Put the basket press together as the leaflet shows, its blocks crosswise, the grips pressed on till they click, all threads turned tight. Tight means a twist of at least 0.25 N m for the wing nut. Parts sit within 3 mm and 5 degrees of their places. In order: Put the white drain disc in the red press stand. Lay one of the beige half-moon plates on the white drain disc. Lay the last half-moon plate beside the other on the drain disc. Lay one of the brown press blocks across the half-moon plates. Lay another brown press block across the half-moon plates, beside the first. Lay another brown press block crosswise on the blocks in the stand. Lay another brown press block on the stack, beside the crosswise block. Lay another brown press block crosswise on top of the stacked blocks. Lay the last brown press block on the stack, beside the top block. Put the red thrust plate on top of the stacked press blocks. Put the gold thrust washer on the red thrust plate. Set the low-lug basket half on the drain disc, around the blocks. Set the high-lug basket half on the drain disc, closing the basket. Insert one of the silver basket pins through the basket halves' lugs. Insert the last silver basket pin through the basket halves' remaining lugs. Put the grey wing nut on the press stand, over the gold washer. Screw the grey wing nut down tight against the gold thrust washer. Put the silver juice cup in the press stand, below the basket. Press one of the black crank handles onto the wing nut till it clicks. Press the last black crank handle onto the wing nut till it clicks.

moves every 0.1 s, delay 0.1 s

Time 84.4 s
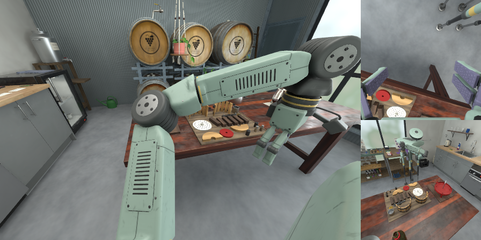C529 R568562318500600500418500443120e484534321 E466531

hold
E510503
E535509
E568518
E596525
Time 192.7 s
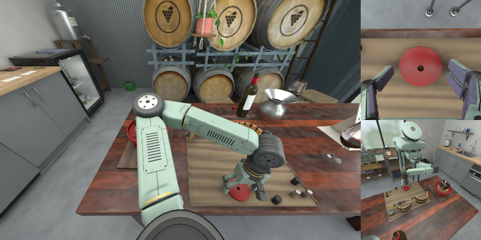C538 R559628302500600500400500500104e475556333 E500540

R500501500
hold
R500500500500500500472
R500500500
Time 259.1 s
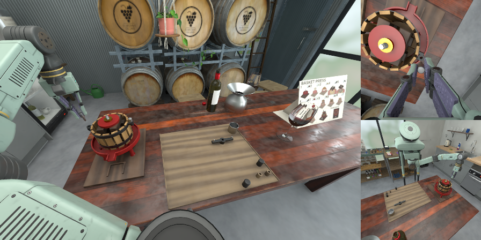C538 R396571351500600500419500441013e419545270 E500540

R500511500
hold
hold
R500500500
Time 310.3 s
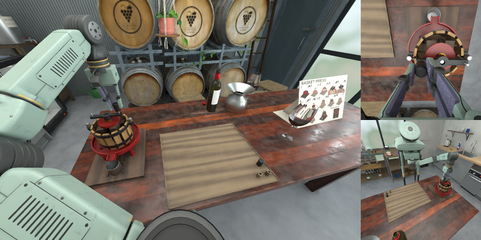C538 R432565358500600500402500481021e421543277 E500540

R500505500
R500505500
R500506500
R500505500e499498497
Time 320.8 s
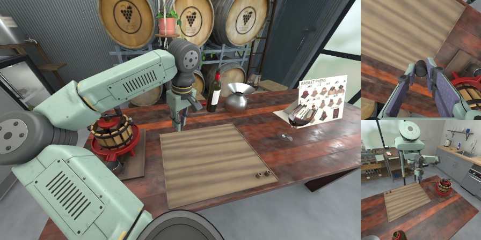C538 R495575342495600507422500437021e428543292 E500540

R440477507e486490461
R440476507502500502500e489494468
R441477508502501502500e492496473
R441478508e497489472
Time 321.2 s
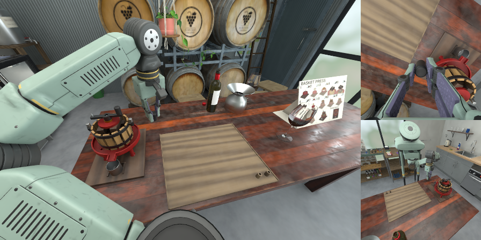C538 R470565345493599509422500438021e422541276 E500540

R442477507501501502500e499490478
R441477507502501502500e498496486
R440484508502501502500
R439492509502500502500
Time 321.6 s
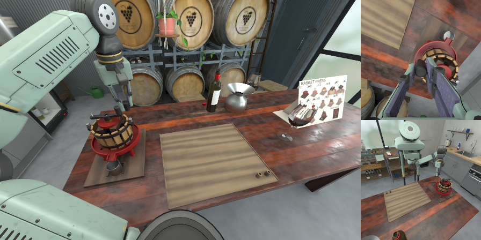C538 R445555347492599511420500439021e421538267 E500540

R438500509502500502500
R438506508
R443511507501501502500
R453512506
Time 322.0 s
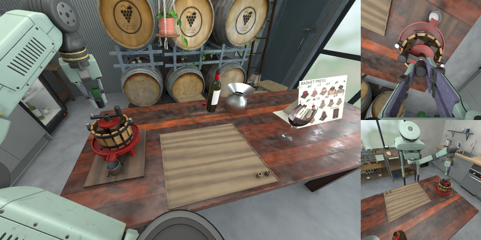C538 R419556350491599512420500440021e419541265 E500540

R467509505501500502500
R479506504
R489504502501500501500
hold
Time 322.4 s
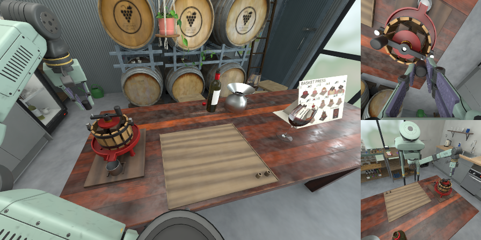C538 R407559352490599513420500440021e418544265 E500540

hold
hold
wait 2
R501501501
hold
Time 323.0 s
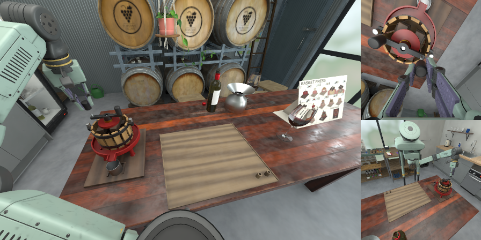C538 R406559352490599514420500441021e418544265 E500540

hold
hold
R499503501496500497500
R498507502491500494500e507493516
R497509502490500493500e509489517
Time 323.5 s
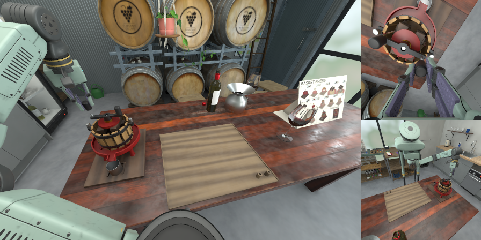C538 R406560352491599512420500441021e418544267 E500540

R498508501492500494500e507493514
R499507500
R499507501
R499505500500500500500
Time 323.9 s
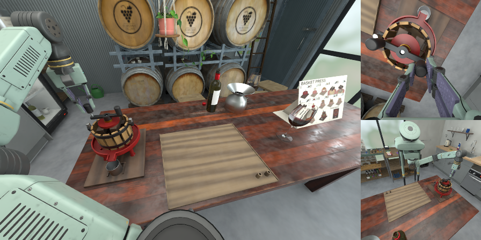C538 R406563353500600500420500441021e421542272 E500540

hold
R500500500
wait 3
R499501500
R499502500
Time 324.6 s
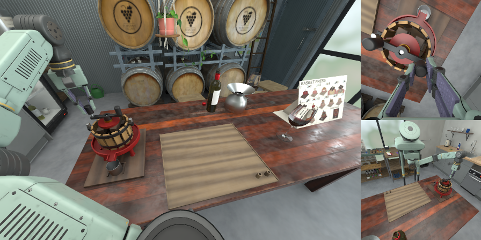C538 R405565353500600500420500441021e420542272 E500540

R500504500
R500505500
R500505500
R500505500
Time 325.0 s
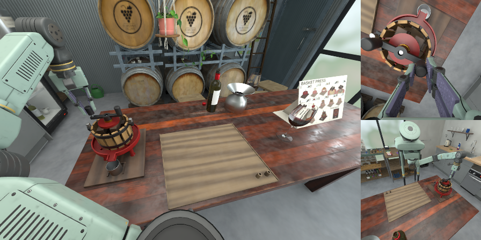C538 R405566353500600500420500441021e420543272 E500540

R500505500
R500505500
R500505500
hold
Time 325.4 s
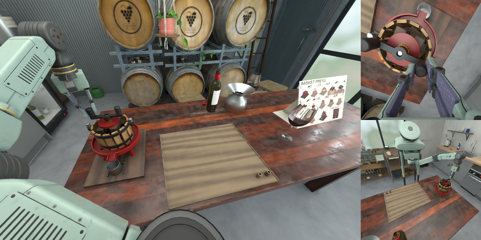C538 R405568353500600500420500441021e419544271 E500540

R500500500
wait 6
R500502500
R500505500
R500506500
R500508500
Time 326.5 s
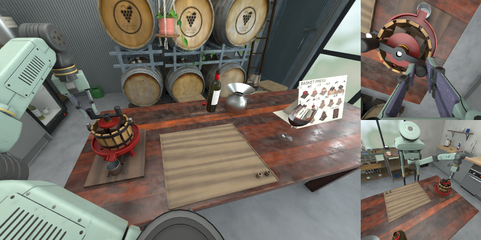C538 R405569353499600501420500441021e419545271 E500540

R500509500
R500509500
R500509500
hold
R500506500
R500502500
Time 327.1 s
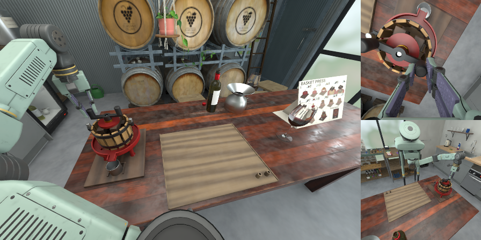C538 R405569353499600500420500440021e419545271 E500540

R500500500
R500497500
hold
hold
R500498500500500499512
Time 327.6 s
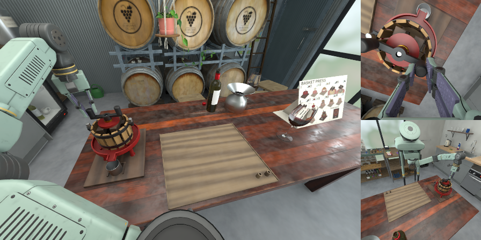C539 R405569353500600500420500441021e419544271 E500540

R500497500
R500487500
R501478499501500500512
R509474492502500501500
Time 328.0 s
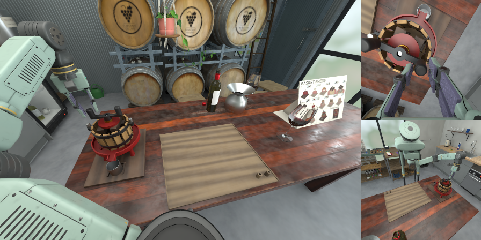C538 R405567353500600500420500441033e420543272 E500540

R517476484503500503517
R525484476505500504500
R531492472506500503521
R533497470506500503500
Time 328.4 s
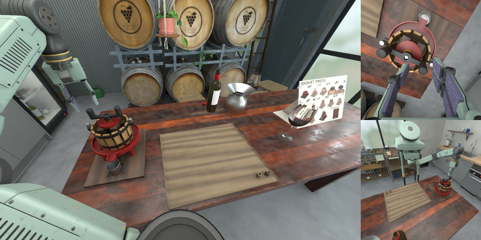C538 R412557347496600505420500441051e420539265 E500540

R532498470506500503518
R534498470506500503500
R533498470506500503521
R529498474505500502500
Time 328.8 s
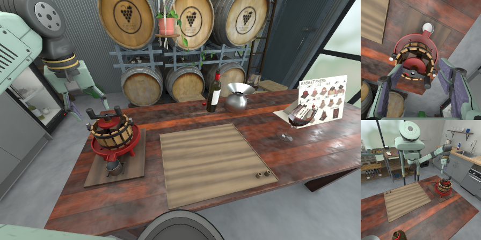C538 R426556334490598514419501441076e418540248 E500540

R525499477504500502500
R518499484503500501500
R512499489502500500500
R506500495
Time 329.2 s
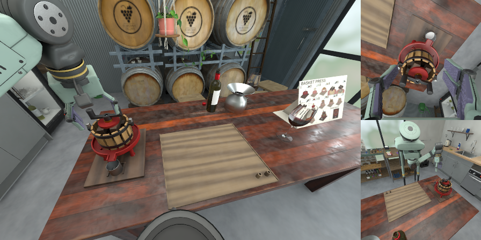C538 R437555325486597521420501441090e418540238 E500540

hold
hold
hold
hold
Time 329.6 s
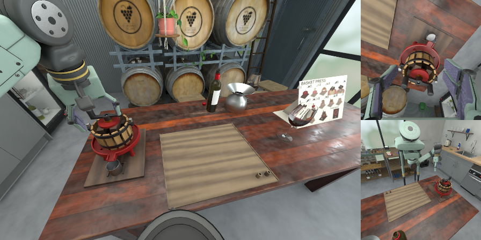C538 R438555324487597522420502441090e418541237 E500540

hold
hold
hold
hold
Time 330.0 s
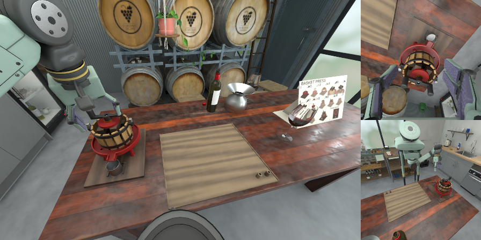C538 R438555324487597522420502441090e418541237 E500540

hold
hold
hold
hold
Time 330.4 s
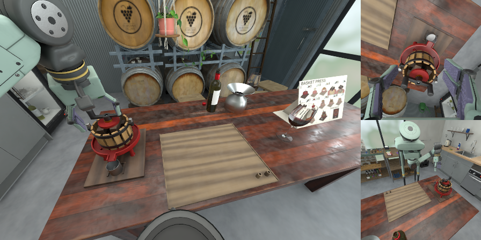C538 R438555324487597522420502441090e418541237 E500540

done
